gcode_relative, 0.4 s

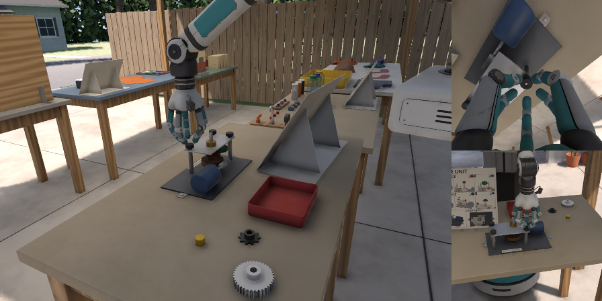R 714 180 129, 0 0 -100, 100 2 0, 36, tips 0 -26 146, 25 -8 147, 15 21 146, -15 21 147, -25 -8 147. Camera 44 775 438, 61 -70 -37, -76 -65 -3

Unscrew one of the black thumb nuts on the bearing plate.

G91 G1 X0.7 Y-0.4 Z-17.9 A-0.3 B0.2 C-5.4 S24.3
M100 (thumb) 0.0 6.5 0.0
M100 (index) -6.6 2.4 0.2
M100 (middle) -3.5 -4.5 0.3
M100 (ring) 3.8 -5.1 0.1
M100 (little) 6.6 2.6 0.1
